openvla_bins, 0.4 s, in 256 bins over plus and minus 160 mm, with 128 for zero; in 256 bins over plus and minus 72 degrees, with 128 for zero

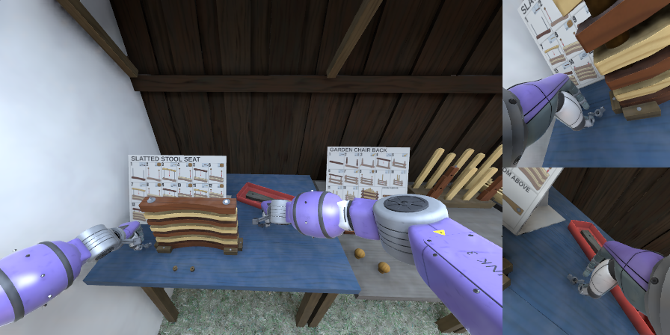R 62 228 713, -1 79 61, -14 -61 78, 8, tips 15 30 124, 16 63 125, 6 43 74, -10 40 66. L -416 283 629, -2 79 61, 30 59 -75, 8, tips 15 -30 124, 15 -62 125, 7 -44 74, -10 -40 66. Base. Head 2 33. Camera 1450, 0 -84 -55

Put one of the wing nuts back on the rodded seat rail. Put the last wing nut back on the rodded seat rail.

128 132 131 128 128 128 24 128 128 128 128 128 128 128 128 128 128 128 128 128 132 131 128 128 128 26 128 129 128 128 126 128 128 128 129 128 128 128 128 128 128 128 128
